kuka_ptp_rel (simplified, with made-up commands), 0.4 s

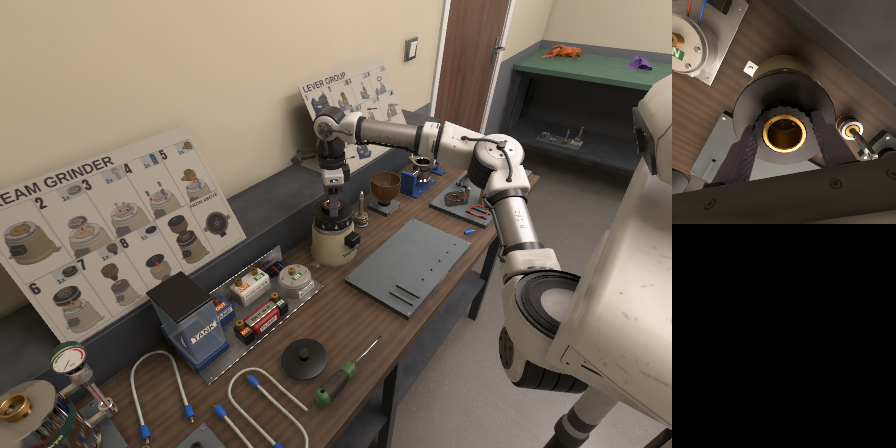R joints 57 113 -93 78 -67 92 154, 797 -162 144, 0 1 -100, 73 -68 0, 57. Torso joints 580. Base. Camera 262 440 697, 52 -60 -61, -76 -64 -2

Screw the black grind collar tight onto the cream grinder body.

PTP_REL {A1 0.17, A2 0.06, A3 -0.20, A4 0.23, A5 0.20, A6 -0.48, A7 2.58}
GRIP(67.6)
